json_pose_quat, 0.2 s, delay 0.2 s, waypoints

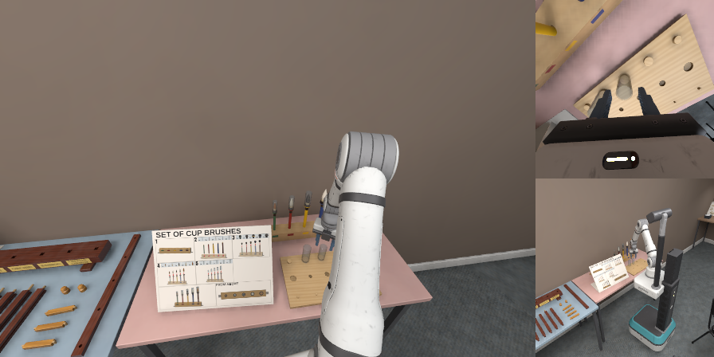R 501 -221 107, -1 1 -100, -62 -79 0, 48. Base. Camera 9 131 819, 81 -18 -56, -22 -98 0
{"arm": {"position": [0.501, -0.221, 0.107], "rotation": [0.003, -0.945, 0.326, 0.004], "gripper": 0.048}, "base": [0.000, 0.000, 0.000]}

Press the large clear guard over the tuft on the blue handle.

{"arm": {"position": [0.501, -0.221, 0.050]}, "base": [-0.001, 0.000, 0.000]}
